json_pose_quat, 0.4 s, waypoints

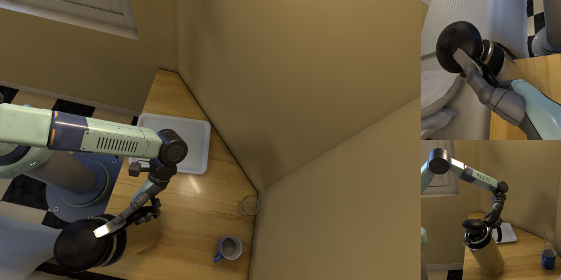R 539 284 287, 89 -31 -33, -46 -63 -62, 0, tips 97 67 71, 23 57 94, 5 48 87, -19 132 109, -24 37 54. Camera 613 348 983, -27 30 -92, 55 83 11
{"arm": {"position": [0.539, 0.284, 0.287], "rotation": [0.110, -0.705, 0.413, -0.566], "gripper": 0.000, "thumb": [0.097, 0.067, 0.071], "index": [0.023, 0.057, 0.094], "middle": [0.005, 0.048, 0.087], "ring": [-0.019, 0.132, 0.109], "little": [-0.024, 0.037, 0.054]}}

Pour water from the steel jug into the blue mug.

{"arm": {"position": [0.537, 0.284, 0.346], "rotation": [0.169, -0.707, 0.441, -0.526], "thumb": [0.074, 0.085, 0.073], "index": [0.022, 0.053, 0.091], "middle": [0.005, 0.043, 0.081], "ring": [-0.012, 0.135, 0.107]}}
